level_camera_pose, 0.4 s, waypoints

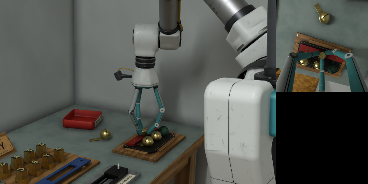R 30 491 1319, 0 100 0, 64 0 77, 18, tips 0 -15 199, 15 8 199, -13 8 199. Base. Camera 534, 1 27 96, 100 -3 0
R508623580500600500564500577018t500500500i500500500m500500500 B500500500

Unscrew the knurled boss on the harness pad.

R508622580500600500590500543022t500498500i501500500m499500500
